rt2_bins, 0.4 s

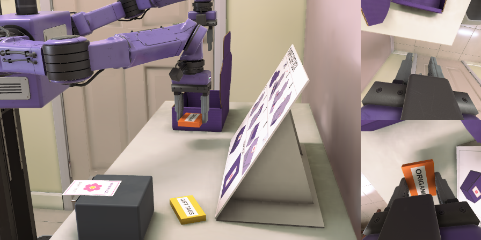R 540 -190 858, 0 -1 -100, 98 -20 0, 57. L 562 247 982, 0 0 -100, -99 13 0, 37. Base. Camera 591 -1302 1198, -7 95 -30, 100 7 -3

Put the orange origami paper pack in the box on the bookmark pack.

0 133 197 143 129 129 136 108 128 128 128 128 128 128 156 128 128 128
